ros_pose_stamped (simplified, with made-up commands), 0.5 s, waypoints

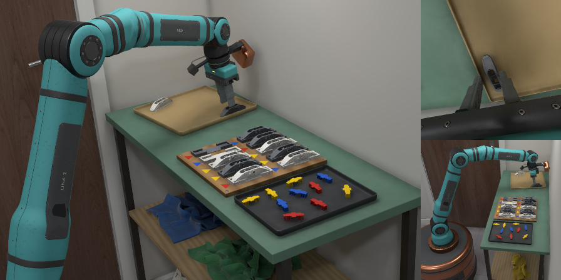R 780 402 51, 14 2 -99, -14 99 0, 31. Camera -30 -1305 761, 36 84 -40, 90 -43 -9
pose: {position: {x: 0.7796, y: 0.4024, z: 0.0509}, orientation: {x: -0.070, y: 0.995, z: 0.004, w: 0.070}}
gripper: {position: 0.0311}

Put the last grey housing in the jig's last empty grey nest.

pose: {position: {x: 0.7734, y: 0.4017, z: 0.0467}, orientation: {x: -0.118, y: 0.991, z: 0.008, w: 0.070}}
